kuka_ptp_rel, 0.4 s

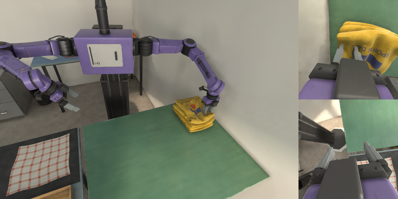R joints 105 62 76 114 104 86 96, 411 -137 255, -24 52 -82, 96 27 -11, 94. L joints 90 99 72 87 -66 -85 29, 355 638 87, -1 3 -100, 27 -96 -4, 30. Torso joints 753. Base. Camera 1045 164 789, -76 10 -64, 10 99 4

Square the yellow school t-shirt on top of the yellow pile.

R: PTP_REL {A1 -0.04, A2 -0.19, A3 0.00, A4 -0.17, A5 0.02, A6 0.00, A7 0.02}
L: PTP_REL {A1 0.06, A2 -2.01, A3 -0.37, A4 -2.43, A5 0.74, A6 0.29, A7 -0.67}
L: GRIP(30.2)
